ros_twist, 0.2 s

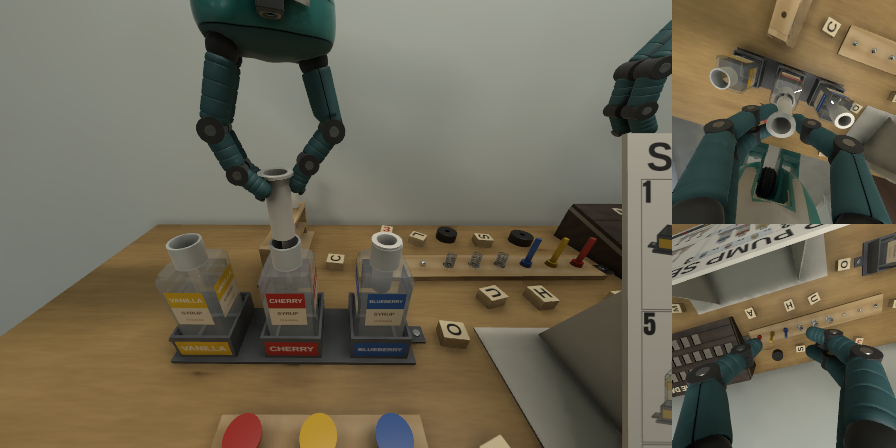R 442 -341 265, 1 1 -100, 23 97 1, 48, tips 0 -33 146, 12 32 147, -12 32 147. L 392 50 224, -4 5 -100, 26 -96 -6, 13, tips 0 15 145, 12 -15 146, -12 -15 146. Base. Head 0 30. Camera 198 0 287, 87 0 -50, 0 -100 0

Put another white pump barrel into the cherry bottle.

right_twist: {linear: {x: 0.000, y: 0.000, z: 0.000}, angular: {x: 0.00, y: 0.00, z: 0.00}}
right_gripper: {position: 0.048}
right_thumb: {thumb_x: 0.000, thumb_y: 0.000, thumb_z: 0.000}
right_index: {index_x: 0.000, index_y: 0.000, index_z: 0.000}
right_middle: {middle_x: 0.000, middle_y: 0.000, middle_z: 0.000}
left_twist: {linear: {x: 0.001, y: 0.000, z: -0.127}, angular: {x: 0.00, y: 0.00, z: 0.00}}
left_gripper: {position: 0.000}
left_thumb: {thumb_x: 0.000, thumb_y: 0.000, thumb_z: 0.000}
left_index: {index_x: 0.000, index_y: 0.000, index_z: 0.000}
left_middle: {middle_x: 0.000, middle_y: 0.000, middle_z: 0.000}
cmd_vel: {linear: {x: 0.000, y: 0.000}, angular: {z: 0.00}}
head: {pan: 0.00, tilt: 0.00}
